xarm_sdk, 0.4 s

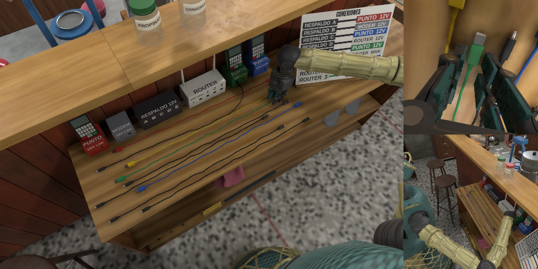R 679 -448 28, -1 0 -100, -99 12 1, 23. Base. Camera 293 189 958, 40 -26 -88, -59 -81 -3
arm.set_servo_cartesian([678.6, -448.2, 27.5, 179.5, 0.0, -96.7])
arm.set_gripper_position(171)
base.move(0.0, 0.0, 0.0)

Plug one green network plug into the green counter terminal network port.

arm.set_servo_cartesian([679.1, -448.5, 20.1, 179.7, 0.1, -96.8])
arm.set_gripper_position(167)
base.move(-0.1, 0.0, 0.0)
